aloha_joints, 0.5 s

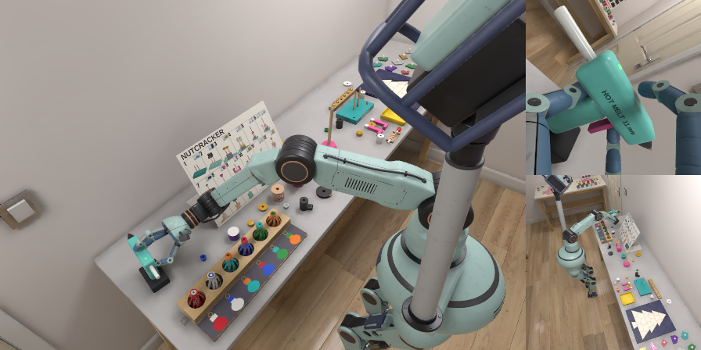R joints -25 65 63 109 57 -79, 599 520 134, 18 97 -14, 86 -9 50, 66, tips 0 -40 147, 36 20 147, -36 21 147. Torso joints 282. Base. Camera -56 686 970, 49 -53 -70, -77 -63 -6
[-0.437, 1.143, 1.092, 1.897, 1.003, -1.376, 0.47, 0.000, -0.040, 0.147, 0.036, 0.020, 0.147, -0.036, 0.021, 0.147, 0.282, 0.000, 0.000, 0.000]

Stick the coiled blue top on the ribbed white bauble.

[-0.437, 1.143, 1.092, 1.897, 1.003, -1.377, 0.32, 0.000, -0.034, 0.146, 0.022, 0.013, 0.144, -0.027, 0.016, 0.145, 0.282, 0.000, 0.000, 0.000]
